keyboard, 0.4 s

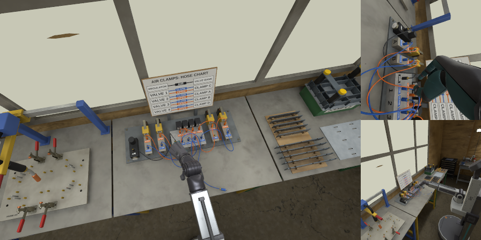R -29 985 337, 19 83 53, -86 -12 49, 5, tips 15 30 122, 16 65 123, 6 36 87, -9 31 78, -18 32 70. Base. Camera 1165, -2 88 47, 100 2 0

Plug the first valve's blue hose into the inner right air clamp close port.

> d54 r20 s47 e16 l4
